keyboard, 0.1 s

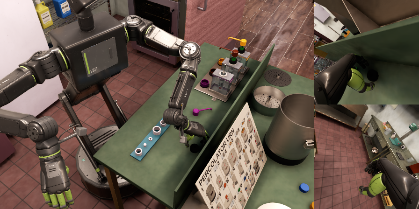R -281 802 384, 0 100 -1, 30 -1 -95, 50, tips 15 14 124, 21 79 125, 4 80 125, -12 80 122, -27 82 109. L 165 1023 721, 1 100 1, -98 1 -18, 54, tips 15 -12 124, 24 -82 126, 6 -81 125, -10 -40 66, -21 -39 59. Base. Camera 1066, -1 73 69, 100 1 0

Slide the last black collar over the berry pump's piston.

L> f7 x6 thumb 0 -1 0 index 0 2 0 middle 0 1 0
